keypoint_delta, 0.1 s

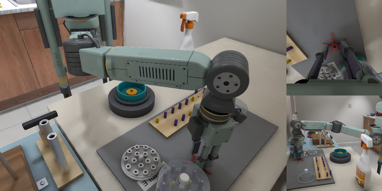R 156 410 294, 0 100 1, 26 1 -97, 34. Base. Camera 456, 1 60 80, 100 -2 0

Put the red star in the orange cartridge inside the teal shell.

R500501500501501498501500498 B500500500
